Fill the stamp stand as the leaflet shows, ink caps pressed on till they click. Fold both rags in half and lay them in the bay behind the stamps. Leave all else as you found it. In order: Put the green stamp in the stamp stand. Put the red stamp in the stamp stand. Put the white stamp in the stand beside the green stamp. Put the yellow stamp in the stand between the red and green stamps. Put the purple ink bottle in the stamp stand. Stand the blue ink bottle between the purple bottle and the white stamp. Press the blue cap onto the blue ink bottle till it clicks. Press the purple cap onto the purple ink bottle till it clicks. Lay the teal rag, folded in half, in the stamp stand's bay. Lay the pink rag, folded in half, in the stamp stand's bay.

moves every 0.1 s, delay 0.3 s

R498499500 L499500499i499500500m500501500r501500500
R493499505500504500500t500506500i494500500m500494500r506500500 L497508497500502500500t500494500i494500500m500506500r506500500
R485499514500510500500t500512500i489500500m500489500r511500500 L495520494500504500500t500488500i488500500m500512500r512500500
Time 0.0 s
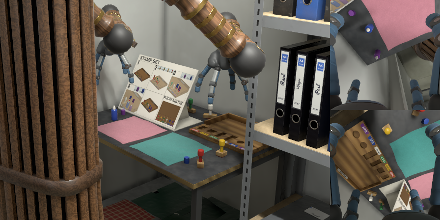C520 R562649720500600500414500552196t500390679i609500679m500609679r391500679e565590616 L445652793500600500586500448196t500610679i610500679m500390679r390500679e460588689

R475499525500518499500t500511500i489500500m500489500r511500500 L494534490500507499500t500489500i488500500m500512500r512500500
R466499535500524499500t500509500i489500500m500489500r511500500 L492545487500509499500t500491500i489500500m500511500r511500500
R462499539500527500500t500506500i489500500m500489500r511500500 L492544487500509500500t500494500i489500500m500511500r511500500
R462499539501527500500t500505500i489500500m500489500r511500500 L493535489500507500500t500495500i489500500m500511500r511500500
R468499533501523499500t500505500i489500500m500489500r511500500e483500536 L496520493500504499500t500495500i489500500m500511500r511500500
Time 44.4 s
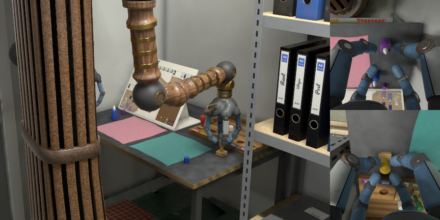C520 R562695707500600500496500600030t500476679i526500679m500526679r474500679e490623632 L416686795500600500400500506053t500537679i536500679m500464679r464500679e372606701

Rt500506500i494500500m500494500r506500500
R500500499t500501499i494500499m500499499r501500499
Rt500504498i498500499m500496498r504500498
Rt500510494i490500494m500488493r512500493
Rt500515492i483500489m500480489r521500489
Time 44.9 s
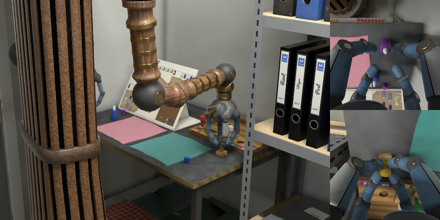C520 R562696707500600500496500600020t500482681i520500680m500521680r480500680e490623632 L416686795500600500400500506053t500537679i536500679m500464679r464500679e372606701

R499497499m500481490r519500490
R499487501t500513493i484500491
R498476504500501500500
R495473514
R492476526500501501500i483500490m499480489r519500489
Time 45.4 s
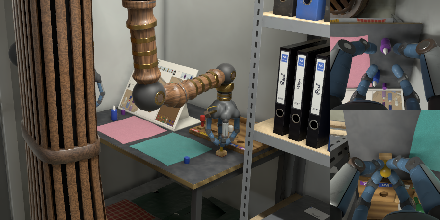C520 R562695707500600500496500600018t500484679i518500678m500521679r481500679e490623632 L416686795500600500400500506053t500537679i536500679m500464679r464500679e372606701

R489482539500502502500t500514492i482500490m499479489r520500489
R486489549500503502500t500516491i480500488m499477487r522500487
R485493555500503501500t500517490i478500486m500475485r525500485
R487495556500503501500
R493497556501503501500
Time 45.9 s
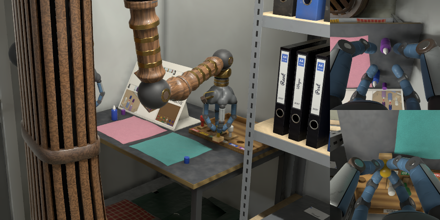C520 R558683722499600500499500600018t500484679i518500678m500521679r481500679e498622641 L416686795500600500400500506053t500537679i536500679m500464679r464500679e372606701

R499498554501502500500i478500487
R505502545501502499500
R509508534501502498500
R507516520
R504519508
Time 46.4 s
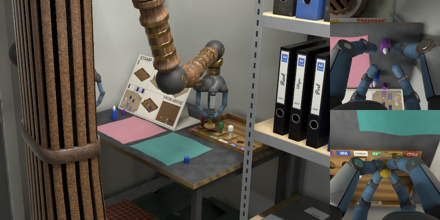C520 R555682753498600498504502600017t500484679i518500678m500521679r481500679e513613661 L416686795500600500400500506053t500537679i536500679m500464679r464500679e372606701

R501513501
hold
hold
hold
R500500499501501499500 L500499499
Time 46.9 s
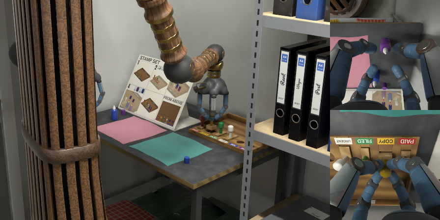C520 R558689761500600498506502600017t500484679i518500678m500521679r481500679e516610667 L416686795500600500400500506053t500537679i536500679m500464679r464500679e372606701

R500502499502501499500
R499503498502500498500
R499504498
R500504499
R500505499
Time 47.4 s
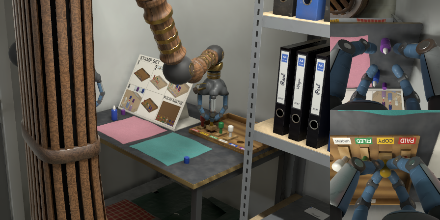C520 R558690761501600501507499600017t500484679i518500678m500521679r481500679e514611665 L416686795500600500400500506053t500537679i536500679m500464679r464500679e372606701

R500505499m499475485r524499485
R500504499
R500504499
R499503499
hold
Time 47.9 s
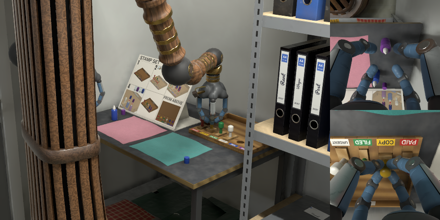C520 R558693761502600501506499600017t500484679i518500678m500521679r481500679e514611666 L416686795500600500400500506053t500537679i536500679m500464679r464500679e372606701

hold
Rt500515491i480500488m499477487r522499487 L499509499t500498500i499500500m500501500r501500500
Rt500507497i491500496m499489495r510500495 L498519499t500494500i495500500m500505500r504500500
Rt500499500i501500500m500501500r499500500 L498523498
Rt500499500 L499524498t500494500i495500500m500505500r505500500
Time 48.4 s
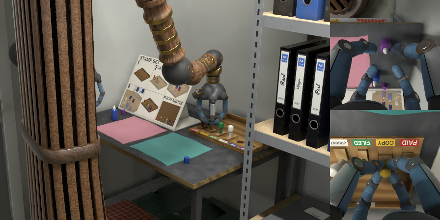C520 R558694761502600501506499600017t500484679i518500678m500520679r481500679e514611666 L416686795500600500400500506053t500536679i536500679m500464679r464500679e372606701

Rt500498500i502500500m500502500r499500500 L499519499t500494500i495500500m500505500r505500500
Rt500498499i502500499m500502499r499500499 L499512499t500495500i495500500m500505500r505500500
Rt500496499i504500499m500503499r497500499 L499506499t500494500i495500500m500505500r505500500
Rt500490499i509500500m500509499r490500499 Lt500494500i495500500m500505500r505500500
Rt500488500i512500501m500511500r488500500 Lt500494500i495500500m500505500r505500500
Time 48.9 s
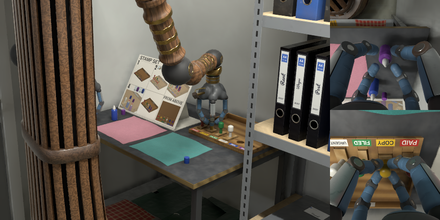C520 R558694761502600501506499600022t500481680i520500679m500523679r479500680e514611666 L416699795500600500400500506038t500528679i530500679m500470679r469500679e373607702

Ri509500501m500507500r491500500 Lt500494500i495500500m500505500r505500500
Rm500503501 Lt500499500i494500500m500501500r505500500
Rr499500500 Lt500500499i494500500r501500500
Lt500495498i497500499m500505498r503500499
Lt500491496i493500495m500511495r509500495
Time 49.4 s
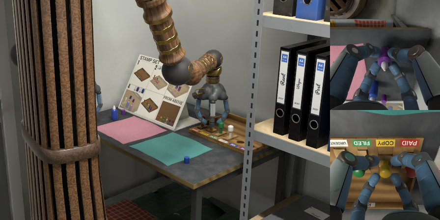C520 R558694761502600501506499600044t500469679i531500679m500533678r468500678e514611666 L415700795500600500400500506027t500521680i523500679m500475680r476500679e373607702

R500496498 L501498499t500489496i490500494m500514494r512500494
R499485497 L505489498499501500500i490500494r512500494
R497475494 L511479496498501499500t500491496
R492470484 L526478492495500497500
R485472472500499500500 L542483488492500496500t500491495i490500495m499514493r512500494
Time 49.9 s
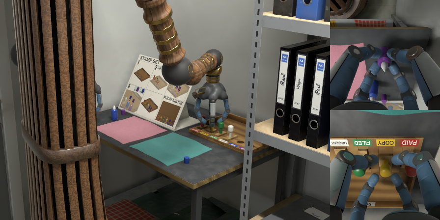C520 R558691761502600501506499600045t500468679i532500679m500533679r467500678e514612665 L416698795500600499400500506025t500519680i521500679m500475680r477500679e373607702

R480481458 L552490486491500496500t500490495i488500494m499516492r514500493
R476491448 L556495484491500495500t500489494i487500493m499517491r515500492
R474498443499499501500 L557498483492500495500i486500493m499518491r516500492
R474502441 L556499482493500496500
R475505441 L556499480494500497500
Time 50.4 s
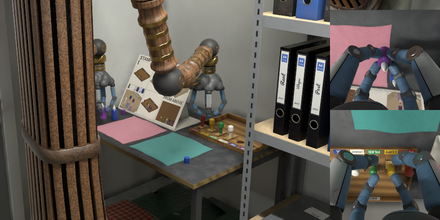C520 R551680746502600502505498600045t500468679i532500679m500533679r467500678e506617654 L437690789506599488400507506024t500519679i521500679m500475680r477500679e379611707

R476507441498501501500 L555499480495500498500
R477509441 L554498479496500498500
R476512442 L555497477497500499500
R477516445 L552496477
R480520451499501501500 L548496478
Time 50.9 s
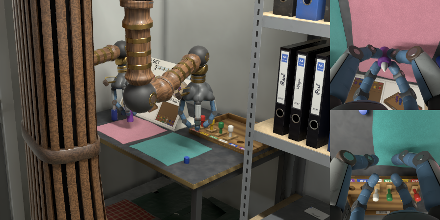C520 R535682712501600502505498600045t500468679i532500679m500533679r467500678e477624625 L471690777511596476401513505024t500519679i521500679m500476679r477500679e393618716

R486522466 L545497478
R492522481499500500500 L543496479501500500500
R496514492 L543496479502500500500
R499504498 L545496478502500500500
L548495475502500501500
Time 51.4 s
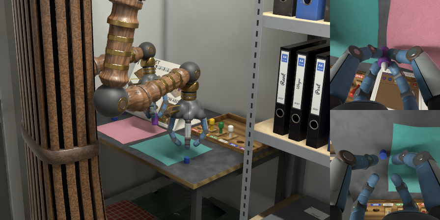C520 R526692691500600501506499600045t500468679i532500679m500533679r467500678e461621611 L496688765511596475401512504024t500519679i521500679m500476679r477500679e403621721

L551494473503500501500
L552494472503500501500
L552494472504500501500
L553495473504500501500
L553496473504500501500
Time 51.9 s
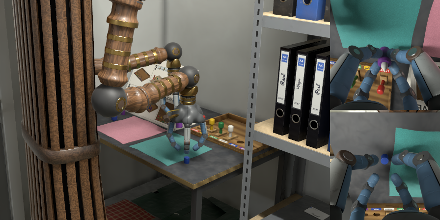C520 R526694690500600500506500600045t500468679i532500679m500533679r467500678e459620609 L523686751508598480401510505024t500519679i521500679m500476679r477500679e418624728

L553496474504500501500
L553497475504500501500
L553498476504500501500
L554499476504500501500
L554501476505501501500
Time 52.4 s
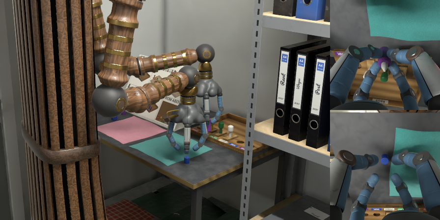C520 R526694690500600500506500600045t500468679i532500679m500533679r467500678e459620609 L553685736505599488400505506024t500519679i521500679m500476679r477500679e443622734

L553503477505501501500
L549507481504500501500
L542512484503500500500
L528515489502500499500
L514516494501500499500
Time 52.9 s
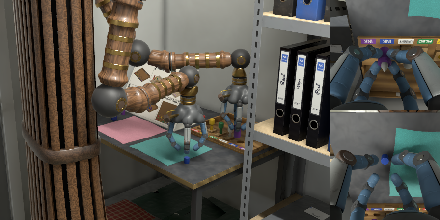C520 R526694690500600500506500600045t500468679i532500679m500533679r467500678e459620609 L583686723500600497400500507024t500519679i521500679m500476679r477500679e476612735

L504510498
hold
hold
hold
hold
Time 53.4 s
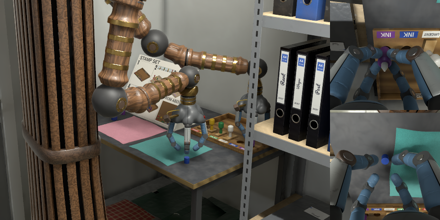C520 R526694690500600500506500600045t500468679i532500679m500533679r467500678e459620609 L594693719499600501400499507024t500519679i521500679m500476679r477500679e493601731

hold
L499499501
R498499501 L499499502
hold
L498499501
hold
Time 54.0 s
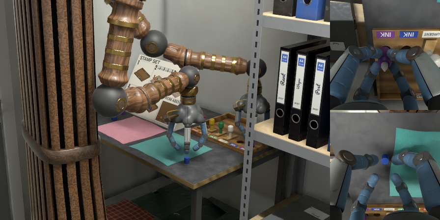C520 R526694690500600500506500600045t500468679i532500679m500533679r467500678e459620609 L594693719500600500400500507024t500519679i521500679m500476679r477500679e493602732

hold
hold
L499501501501500499500
L499503502502500499500
L499504501
L499504500
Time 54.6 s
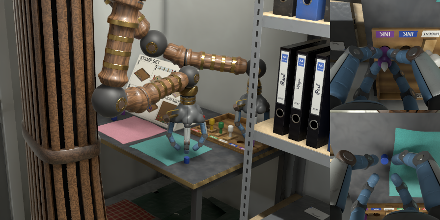C520 R526694690500600500506500600045t500468679i532500679m500533679r467500678e459620609 L594694719501600501400500507024t500519679i521500679m500476679r477500679e492602732

L499504500t499489495i487499493m498518491
L498504500
L498504500
L499504501
hold
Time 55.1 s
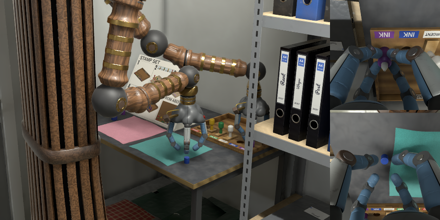C520 R526694690500600500506500600045t500468679i532500679m500533679r467500678e459620609 L594697720501600502400501507024t500519680i521500679m500476679r477500679e493601731

hold
L498500500t499491495i488499494m499516492r515500492
Lt500496498i495500498m499507497r507500497
Lt500501500i501500500m500499500r499500500
Lt500501500
Lt500502500i502500500m500499500r498500500
L499499500t500502500i502500500m500498500r498500500
L499498500t500504500i504500500m500497500r496500500
L499496500t500511500i509500500m500491499r491500500
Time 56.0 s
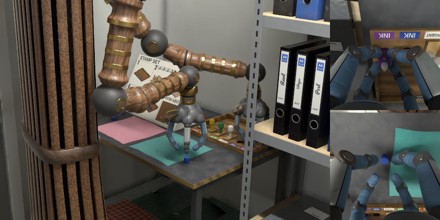C520 R526694690500600500506500600045t500468679i532500679m500533679r467500678e459620609 L594698720501600502400501507028t500521680i522499679m500473680r475500679e493601731

L497489501t500514499i514500500m500488499r487500499
L496482502i510501500m500492499r491500500
L494477503m500497500r496500500
L490474505
L482472510i501500500r501500500
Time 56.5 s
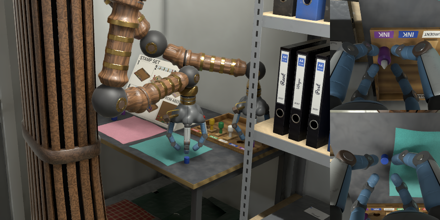C520 R526694690500600501506499600045t500468679i532500679m500533679r467500678e459620609 L594693720501600502400501507052t500535679i534500679m500463679r464500679e491603732

L472472516
L460477523499500500500
L451483527
L447490529
L447494530
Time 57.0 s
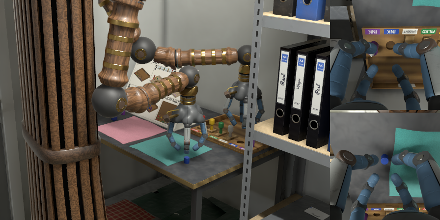C520 R526694690500600501506499600045t500468679i532500679m500533679r467500678e459620609 L582679727502600501400502507054t500536679i536500679m500463679r464500679e476612735

L447497530
R500500500 L447499530
L447501530
L447502530
L446503530
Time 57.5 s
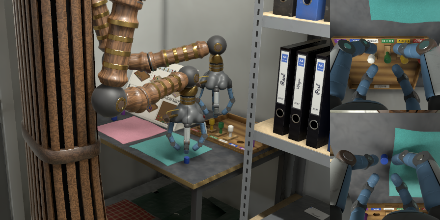C520 R526694690500600500506500600045t500468679i532500679m500533679r467500678e459620609 L553675744502600501400502507054t500536679i536500679m500463679r464500679e449621736

L447503530500499501500
L447503530
L447503530
L447504530
L448504530
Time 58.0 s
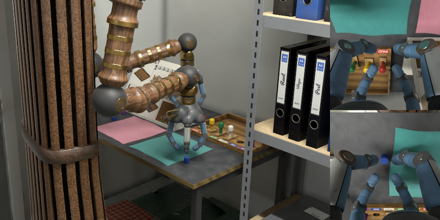C520 R526694690500600500506500600045t500468679i532500679m500533679r467500678e459620609 L527676760502600500400502506054t500536679i536500679m500463679r464500679e429624731

L448504530
L448504529
L448504529500500501500
L448504529
L448504530
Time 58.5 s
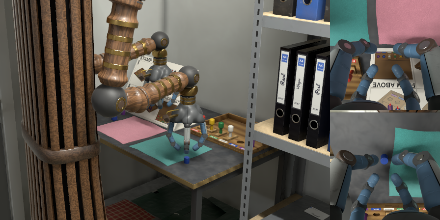C520 R526694690500600500506500600045t500468679i532500679m500533679r467500678e459620609 L495679779502600500400502506054t500536679i536500679m500463679r464500679e408622722

L448504529
L448505529
L449505529
L450506527
L454507525
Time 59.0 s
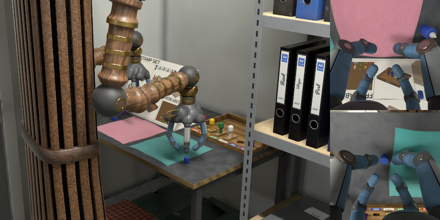C520 R526694690500600500506500600045t500468679i532500679m500533679r467500678e460620610 L467681797502600499400502506054t500536679i536500679m500463679r464500679e400620717

L465509519501500502500
L478509512
L490505506
L497501501
hold
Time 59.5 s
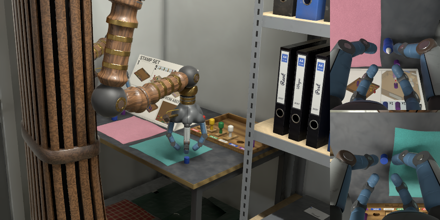C520 R526694690500600500506500600045t500468679i532500679m500533679r467500678e460620610 L445686809501600499400501506054t500536679i536500679m500463679r464500679e398620717

L500499498
hold
hold
hold
L501499498
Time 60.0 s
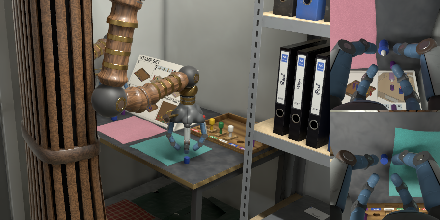C520 R526694690500600500506500600045t500468679i532500679m500533679r467500678e460620610 L444687810500600500400500506054t500536679i536500679m500463679r464500679e398620717

hold
hold
hold
L500509499t500495500i495500500m500505500r505500500
L501518499
L502522499500500499500t500495500i495500500m500505500r505500500
